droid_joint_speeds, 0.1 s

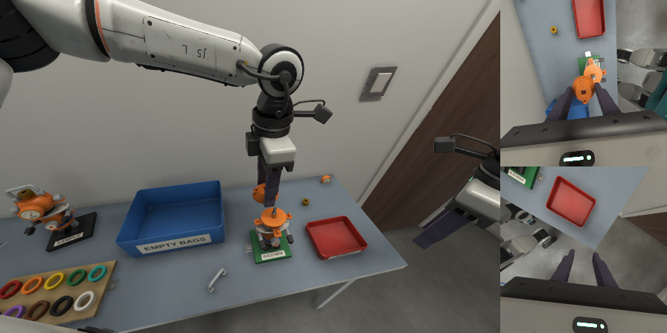R joints 120 63 -116 110 -77 87 -2, 421 -320 178, 0 0 -100, 71 -70 0, 45. L joints 125 16 -114 97 -57 76 2, 426 44 222, 1 0 -100, -92 -40 -1, 54. Torso joints 351. Base. Head 13 40. Camera 153 20 529, 75 17 -64, 23 -97 0

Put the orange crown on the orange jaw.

[0.00, -0.02, 0.00, 0.01, 0.00, -0.01, 0.03, 0.65, 0.04, -0.16, 0.00, 0.09, 0.05, -0.14, 0.19, 0.67, 0.005, 0.000, 0.000, 0.00, 0.00, 0.00]
